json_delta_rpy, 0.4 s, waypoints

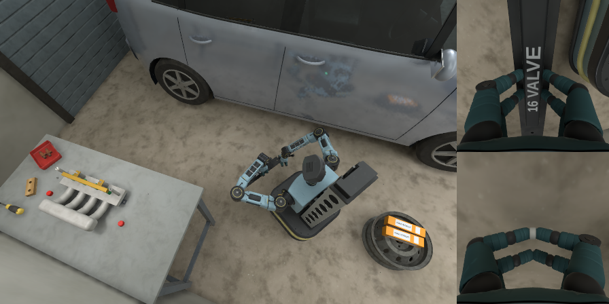R 402 -179 41, 1 0 -100, -89 45 -1, 2, tips 19 -9 109, 19 9 108, -19 6 108, -19 -6 108. L 371 121 317, 0 0 -100, -100 0 0, 23, tips 18 20 130, 19 -20 130, -19 -20 130, -19 20 130. Base. Camera -100 650 1950, 41 -23 -88, -59 -81 -6

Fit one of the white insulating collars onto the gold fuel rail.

{"right": {"position": {"x": -16.4, "y": -46.3, "z": 162.9}, "rotation": {"roll": 0.0, "pitch": 0.6, "yaw": 25.5}, "grip": 0.00, "thumb": {"thumb_x": 0.0, "thumb_y": 3.4, "thumb_z": -2.6}, "index": {"index_x": 0.0, "index_y": -5.6, "index_z": -3.5}, "middle": {"middle_x": 0.0, "middle_y": -3.5, "middle_z": -2.5}, "ring": {"ring_x": 0.0, "ring_y": 3.3, "ring_z": -2.5}}, "left": {"position": {"x": -0.1, "y": 0.0, "z": 0.7}, "grip": 0.08, "thumb": {"thumb_x": 0.0, "thumb_y": -21.2, "thumb_z": -8.2}, "index": {"index_x": 0.0, "index_y": 35.6, "index_z": -21.7}, "middle": {"middle_x": 0.0, "middle_y": 35.0, "middle_z": -20.5}, "ring": {"ring_x": 0.0, "ring_y": -34.1, "ring_z": -19.2}}, "base": {"forward": -0.1, "left": 0.1, "turn_left": 0.0}}
